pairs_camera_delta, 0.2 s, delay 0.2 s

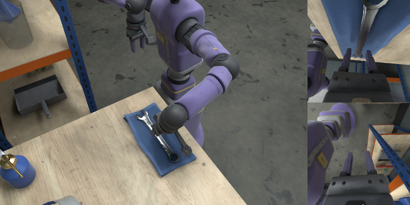R -61 -212 984, 0 63 78, -80 47 -38, 30. L 18 90 844, -22 30 93, -85 41 -33, 36. Camera 1661, 0 -63 -78

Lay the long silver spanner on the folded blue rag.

R: position x=+0 y=-1 z=+0 | L: position x=+31 y=-75 z=-19 rotation rx=+0.1 ry=+0.0 rz=+0.1
